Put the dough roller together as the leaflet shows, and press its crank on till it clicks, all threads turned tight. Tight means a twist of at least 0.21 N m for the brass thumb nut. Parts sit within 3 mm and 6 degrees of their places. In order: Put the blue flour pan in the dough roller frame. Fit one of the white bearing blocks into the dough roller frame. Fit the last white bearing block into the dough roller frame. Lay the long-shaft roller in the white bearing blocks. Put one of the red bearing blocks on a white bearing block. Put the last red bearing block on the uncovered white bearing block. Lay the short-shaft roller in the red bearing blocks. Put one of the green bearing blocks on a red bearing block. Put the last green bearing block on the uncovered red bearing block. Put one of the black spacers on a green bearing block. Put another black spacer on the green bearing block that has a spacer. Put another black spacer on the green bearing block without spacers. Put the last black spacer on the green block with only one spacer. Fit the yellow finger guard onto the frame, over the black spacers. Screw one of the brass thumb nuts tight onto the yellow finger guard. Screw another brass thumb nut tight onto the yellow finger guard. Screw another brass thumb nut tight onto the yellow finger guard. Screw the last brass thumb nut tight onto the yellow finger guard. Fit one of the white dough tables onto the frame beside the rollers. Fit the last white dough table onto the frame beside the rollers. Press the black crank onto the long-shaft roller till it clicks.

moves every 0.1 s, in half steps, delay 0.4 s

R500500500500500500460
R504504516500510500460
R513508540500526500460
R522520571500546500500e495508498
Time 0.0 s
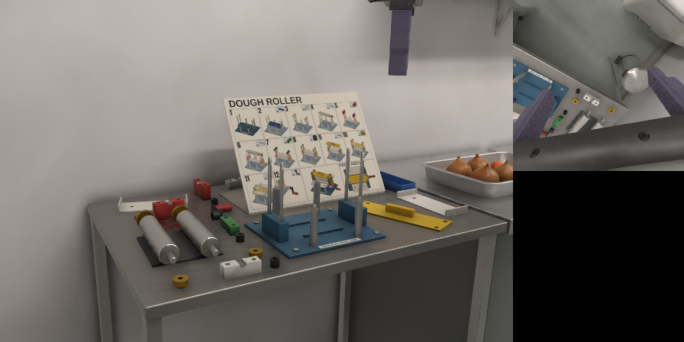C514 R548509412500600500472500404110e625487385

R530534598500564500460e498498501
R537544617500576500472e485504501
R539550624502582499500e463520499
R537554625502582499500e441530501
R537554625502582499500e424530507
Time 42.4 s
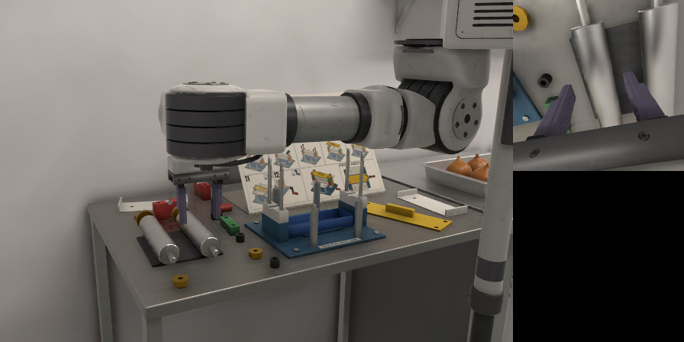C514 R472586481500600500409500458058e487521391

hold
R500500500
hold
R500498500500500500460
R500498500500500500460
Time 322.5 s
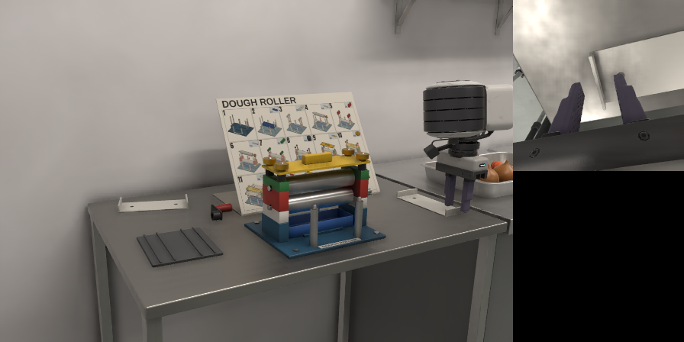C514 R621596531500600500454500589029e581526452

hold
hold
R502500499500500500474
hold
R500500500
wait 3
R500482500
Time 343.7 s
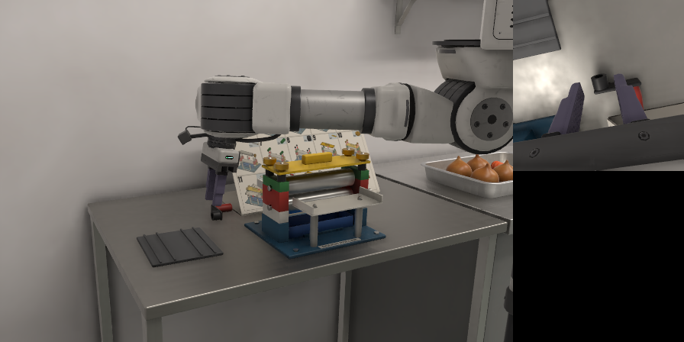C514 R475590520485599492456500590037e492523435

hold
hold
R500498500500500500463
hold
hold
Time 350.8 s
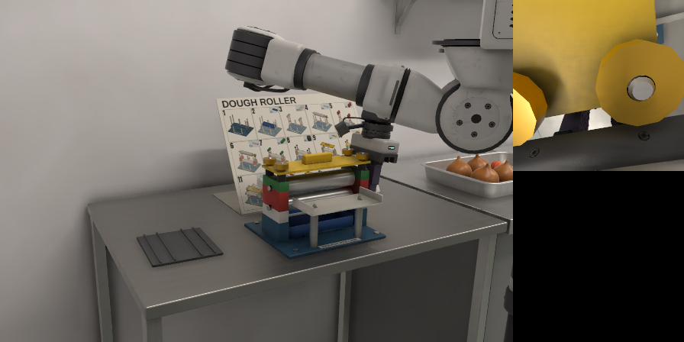C514 R562583518488599493454500589021e500504468

R495500498
hold
R496500500
hold
hold
R500500500500500500513
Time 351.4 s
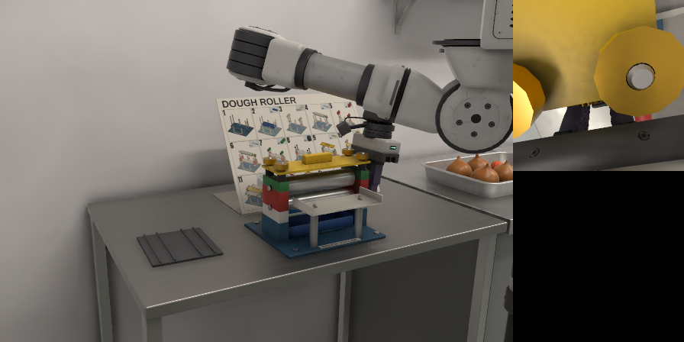C514 R563583518487599493454500589021e501504469

hold
hold
hold
hold
R500486500e503484497
R500462500
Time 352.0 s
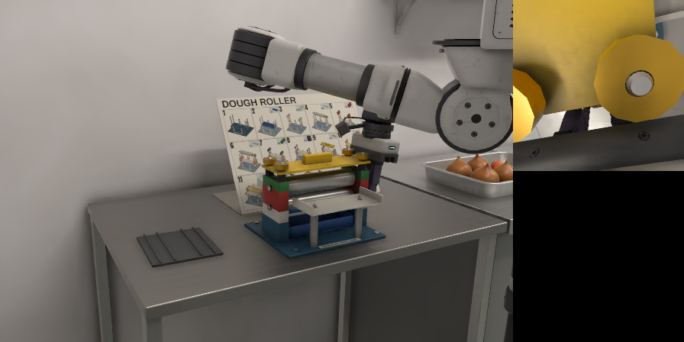C514 R563583518487599493454500589023e501504469

R510452511498500505500
R523460528494500513500
R534480541490500519500
R534496547487500524500
R527512539491500521500
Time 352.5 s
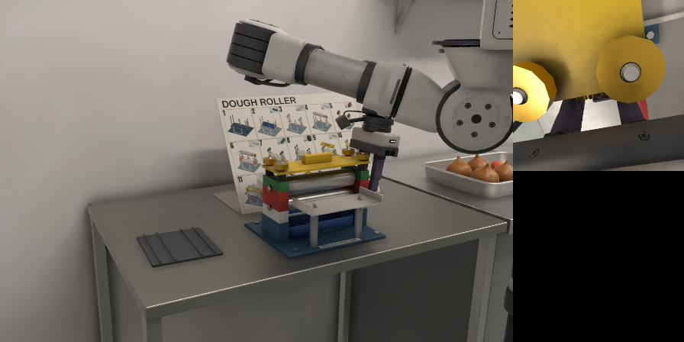C514 R562578518487599493454500589034e501502468

R517528524494500513500e539504554
R506536511496500506500e520512531
R502538506e509516518
R501538502
R501536497
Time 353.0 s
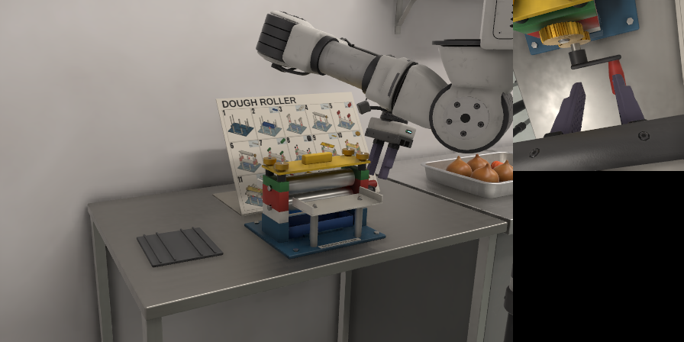C514 R570576528471594485454500589034e514497487

R504534492
R506534487
R508532482
R511530479
R513524478
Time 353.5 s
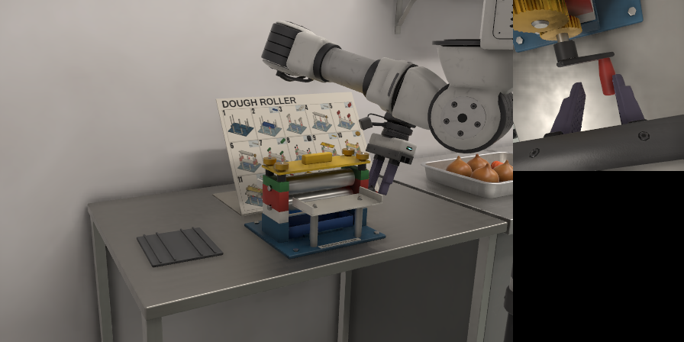C514 R571585529469594483454501589034e516502493

R513520478
R508512482e503500503
R503506490
hold
R500500500
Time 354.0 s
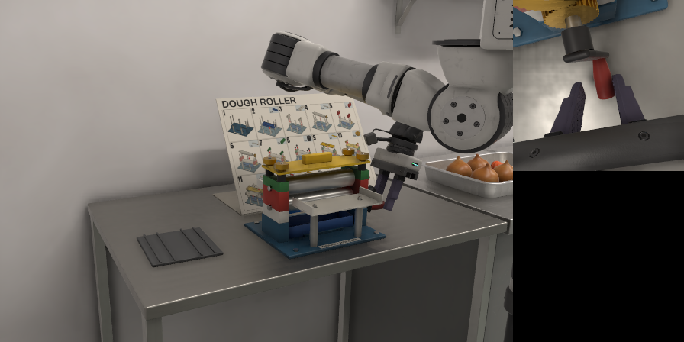C514 R573593524469594484454500589034e516506494

R500500500500500500526
R506480504
R515448512
R527414520e518456504
R536388523e525442504
R537380525e529440504
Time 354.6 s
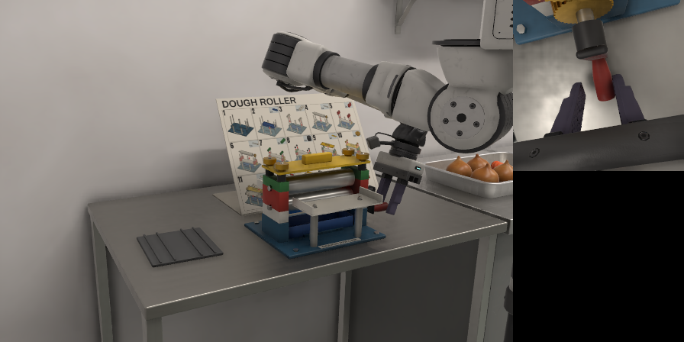C514 R574594522469594484454500589034e517506495

R534386522e529448504
R528408517e525460504
R520436514e520472503
R512464508
hold
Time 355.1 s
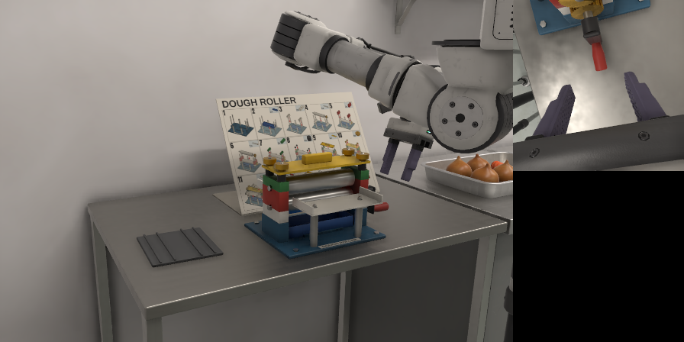C514 R581571527469594484454500589060e522495495

hold
R500500500
R500500500
hold
hold
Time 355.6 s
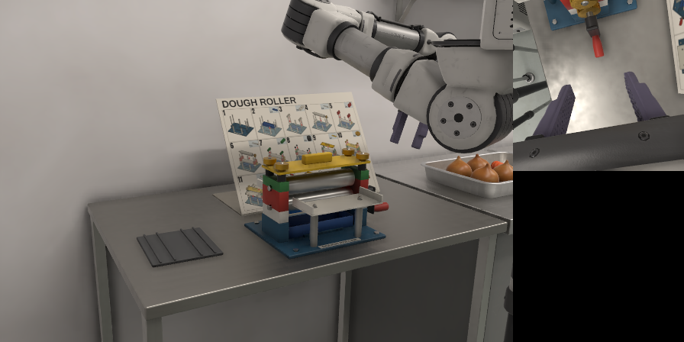C514 R585556530469594484454500589060e526489496

hold
hold
hold
hold
hold
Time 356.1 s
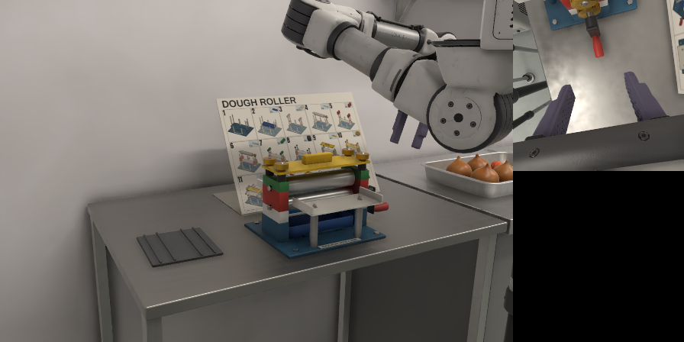C514 R585557530469594484454500589060e526489496

hold
hold
hold
hold
hold
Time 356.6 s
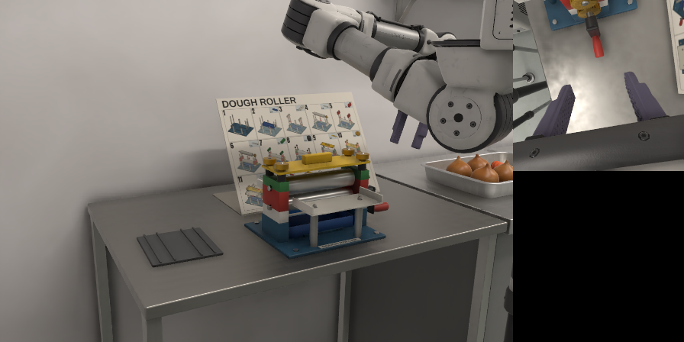C514 R585557530469594484454500589060e526489496

done
